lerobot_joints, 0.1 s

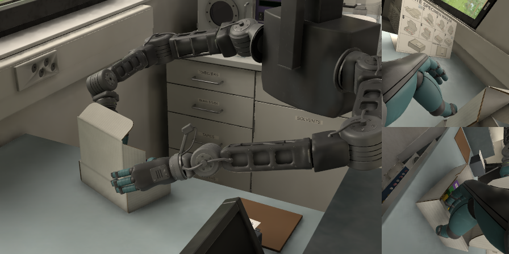R joints 62 62 -65 93 106 -60 -93, 578 -274 54, 46 3 -89, -23 97 -8, 31, tips 15 24 125, 21 70 125, 4 70 126, -13 70 121. L joints 83 37 -95 86 67 -11 93, 681 2 156, 7 -90 -43, -100 -7 0, 54, tips 15 -12 124, 21 -81 125, 4 -81 125, -12 -82 122. Torso joints 270. Base. Camera 1294 1048 859, -55 -71 -43, -79 62 -1
{"right_j1.pos": 61.5, "right_j2.pos": 61.8, "right_j3.pos": -65.2, "right_j4.pos": 93.5, "right_j5.pos": 106.2, "right_j6.pos": -60.4, "right_j7.pos": -93.0, "right_grip.pos": 33, "right_thumb_x.pos": 14.9, "right_thumb_y.pos": 23.5, "right_thumb_z.pos": 124.7, "right_index_x.pos": 21.0, "right_index_y.pos": 69.7, "right_index_z.pos": 125.2, "right_middle_x.pos": 3.7, "right_middle_y.pos": 70.2, "right_middle_z.pos": 125.6, "right_ring_x.pos": -12.6, "right_ring_y.pos": 70.4, "right_ring_z.pos": 121.5, "left_j1.pos": 83.1, "left_j2.pos": 37.2, "left_j3.pos": -95.1, "left_j4.pos": 86.0, "left_j5.pos": 66.7, "left_j6.pos": -10.7, "left_j7.pos": 93.2, "left_grip.pos": 56, "left_thumb_x.pos": 15.2, "left_thumb_y.pos": -12.2, "left_thumb_z.pos": 124.2, "left_index_x.pos": 21.1, "left_index_y.pos": -81.3, "left_index_z.pos": 125.1, "left_middle_x.pos": 4.2, "left_middle_y.pos": -81.1, "left_middle_z.pos": 125.2, "left_ring_x.pos": -12.5, "left_ring_y.pos": -81.5, "left_ring_z.pos": 121.6, "t1.pos": 269.7, "forward.pos": 0.0, "left.pos": 0.0, "turn_left.pos": 0.0}

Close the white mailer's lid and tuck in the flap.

{"right_j1.pos": 61.5, "right_j2.pos": 61.8, "right_j3.pos": -65.2, "right_j4.pos": 93.5, "right_j5.pos": 106.2, "right_j6.pos": -60.4, "right_j7.pos": -92.9, "right_grip.pos": 20, "right_thumb_x.pos": 14.9, "right_thumb_y.pos": 30.5, "right_thumb_z.pos": 124.7, "right_index_x.pos": 21.0, "right_index_y.pos": 65.7, "right_index_z.pos": 125.2, "right_middle_x.pos": 3.7, "right_middle_y.pos": 64.2, "right_middle_z.pos": 125.6, "right_ring_x.pos": -12.6, "right_ring_y.pos": 65.4, "right_ring_z.pos": 121.5, "left_j1.pos": 83.1, "left_j2.pos": 37.2, "left_j3.pos": -95.1, "left_j4.pos": 86.0, "left_j5.pos": 66.8, "left_j6.pos": -10.6, "left_j7.pos": 93.2, "left_grip.pos": 56, "left_thumb_x.pos": 15.4, "left_thumb_y.pos": -11.7, "left_thumb_z.pos": 124.3, "left_index_x.pos": 21.1, "left_index_y.pos": -81.3, "left_index_z.pos": 125.1, "left_middle_x.pos": 4.3, "left_middle_y.pos": -81.0, "left_middle_z.pos": 124.9, "left_ring_x.pos": -12.5, "left_ring_y.pos": -81.7, "left_ring_z.pos": 121.6, "t1.pos": 269.7, "forward.pos": 0.0, "left.pos": 0.0, "turn_left.pos": 0.0}
